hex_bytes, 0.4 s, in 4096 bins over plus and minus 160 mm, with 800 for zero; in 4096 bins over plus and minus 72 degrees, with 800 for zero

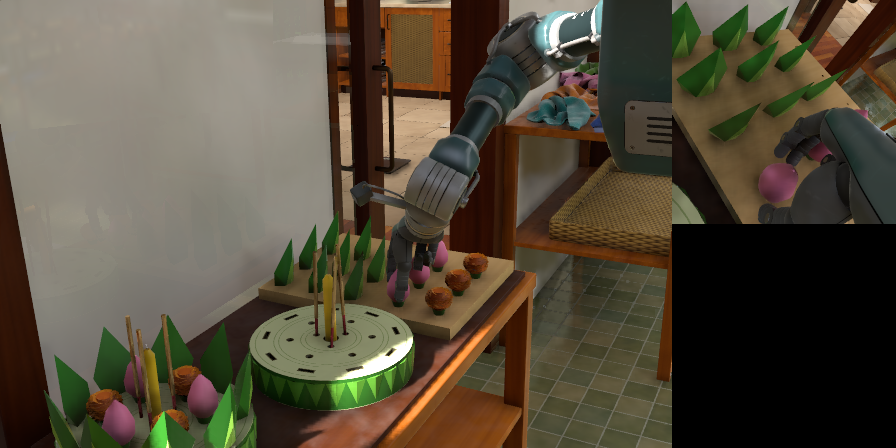R 76 535 1200, -17 99 0, 0 0 100, 45, tips 15 17 125, 24 77 125, 6 77 126, -10 40 66, -21 39 59. Base. Camera 601, -1 34 94, 100 4 0

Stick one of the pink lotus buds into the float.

7FE7FE806800800800A508028467FD7F67CA8098007B1800800800800800800800800800800
